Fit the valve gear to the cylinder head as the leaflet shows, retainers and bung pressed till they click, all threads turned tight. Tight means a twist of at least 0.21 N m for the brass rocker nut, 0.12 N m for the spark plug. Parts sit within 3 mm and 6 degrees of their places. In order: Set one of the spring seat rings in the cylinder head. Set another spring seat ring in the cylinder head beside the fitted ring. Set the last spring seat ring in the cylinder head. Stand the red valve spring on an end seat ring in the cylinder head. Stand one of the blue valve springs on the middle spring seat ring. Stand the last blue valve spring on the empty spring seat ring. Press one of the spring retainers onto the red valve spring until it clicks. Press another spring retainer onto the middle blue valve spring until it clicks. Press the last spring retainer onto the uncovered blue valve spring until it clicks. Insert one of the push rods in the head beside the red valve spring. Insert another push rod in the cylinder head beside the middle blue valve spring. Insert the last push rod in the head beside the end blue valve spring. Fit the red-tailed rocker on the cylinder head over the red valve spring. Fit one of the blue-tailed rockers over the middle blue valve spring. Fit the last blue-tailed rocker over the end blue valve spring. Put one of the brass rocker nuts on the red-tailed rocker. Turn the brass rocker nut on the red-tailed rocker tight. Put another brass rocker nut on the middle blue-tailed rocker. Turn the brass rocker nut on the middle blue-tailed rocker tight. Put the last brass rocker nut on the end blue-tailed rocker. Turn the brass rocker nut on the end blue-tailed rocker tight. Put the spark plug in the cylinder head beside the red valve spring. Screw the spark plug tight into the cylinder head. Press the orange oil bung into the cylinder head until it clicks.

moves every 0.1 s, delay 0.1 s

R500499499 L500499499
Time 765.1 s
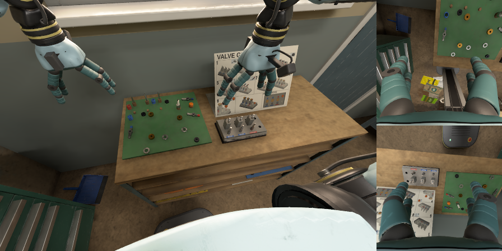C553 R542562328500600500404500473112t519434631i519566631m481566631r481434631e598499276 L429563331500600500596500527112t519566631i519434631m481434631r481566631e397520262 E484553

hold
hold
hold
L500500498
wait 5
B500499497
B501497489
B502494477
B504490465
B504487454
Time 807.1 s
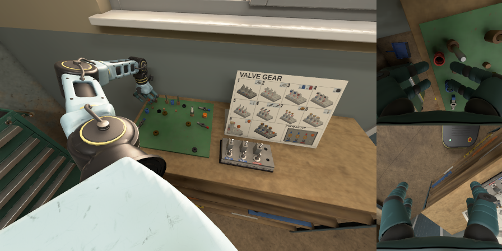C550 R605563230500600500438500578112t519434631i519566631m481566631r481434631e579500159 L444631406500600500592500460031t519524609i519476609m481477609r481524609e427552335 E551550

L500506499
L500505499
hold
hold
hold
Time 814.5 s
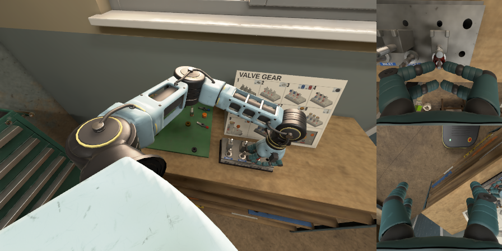C550 R604563230500600500438500578112t519434631i519566631m481566631r481434631e578500159 L570624309500600500598500480010t519513609i519486609m481492607r481510607e500559340 E551550

Lt500498499i500503499
Lt500500501i500500499
Lt500502500i500498500m500498500r500502500
Lt500505500i500495500m500495500r500505500
Lt500512500i500490501m500487501r500511501
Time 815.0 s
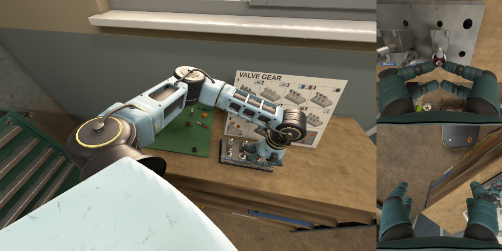C550 R604563230500600500438500578112t519434631i519566631m481566631r481434631e578500159 L570624309500600500598500480014t519514609i519485609m481491607r481511607e500559340 E551550

Lt500510500i500492500m500487502r500511502
Lt500506500m500489502r500509502
hold
hold
hold
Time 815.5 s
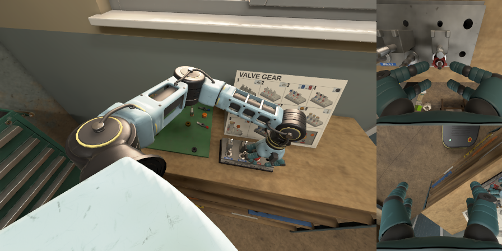C550 R604563230500600500438500578112t519434631i519566631m481566631r481434631e578500159 L570624309500600500598500480031t519524610i519477609m481477609r481523609e500559340 E551550

L499494500r500501500
L499484500
L497471502
L493458505500501500500
L482456516500503500500
L467464531500506500500e463482517
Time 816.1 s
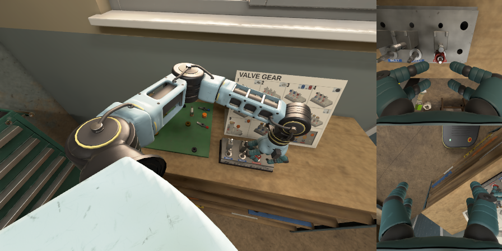C550 R604563230500600500438500578112t519434631i519566631m481566631r481434631e578500159 L569615310500600500598500480031t519524610i519477609m481477609r481523609e498554342 E551550

L452477546500508500500e444487521
L442490555499509500500e434493519
L437498560499510501500e428496515
L435502561500510501500
L435503562500511501500
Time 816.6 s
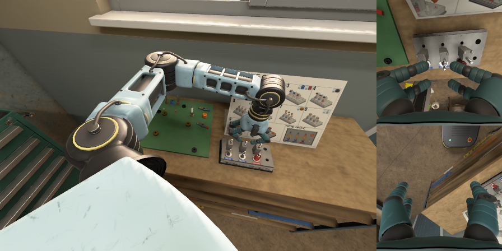C550 R604563230500600500438500578112t519434631i519566631m481566631r481434631e578501158 L551609329501600500595499469031t519524610i519477609m481477609r481523609e473551349 E551550

L435503561500511501500
L435503561500511501500
L434504562501510501500
L434504562501510501500
L434504562501510501500
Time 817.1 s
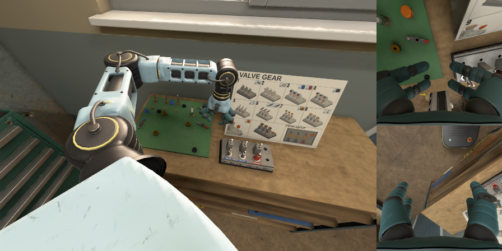C550 R605563230500600500438500578112t519434631i519566631m481566631r481434631e578500158 L526610354501600499590499456031t519524610i519477609m481477609r481523609e447551346 E551550

L435503561500511501500
L435503561500511501500
L434503561501511500500
L433503560501510500500
L431504557501510500500
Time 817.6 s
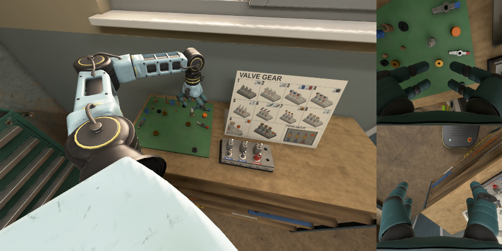C550 R605563230500600500438500578112t519434631i519566631m481566631r481434631e578500158 L504611376501600499583499444031t519524610i519477609m481477609r481523609e436551341 E551550

L430505554501511501500
L437514550501510501500
L450528544501508501500
L467539536501505501500
L483545526502503501500
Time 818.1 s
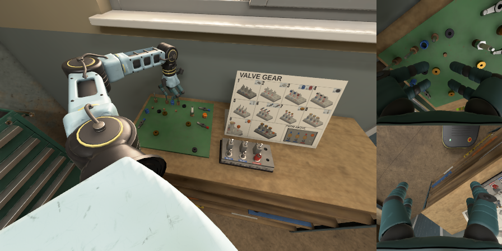C550 R605563230500600500438500578112t519434631i519566631m481566631r481434631e579500159 L478617399501600498574498433031t519524610i519477609m481477609r481523609e433552340 E551550

L493538516
L498525508
hold
hold
hold
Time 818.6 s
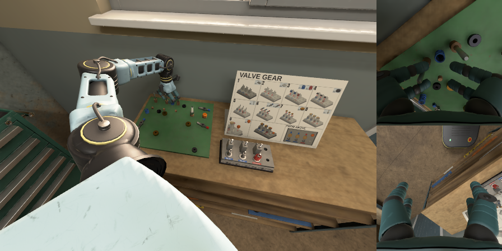C550 R605563230500600500438500578112t519434631i519566631m481566631r481434631e578500158 L475628405500600499573500432031t519524610i519477609m481477609r481523609e437554341 E551550

hold
L500499499
hold
L501498498
hold
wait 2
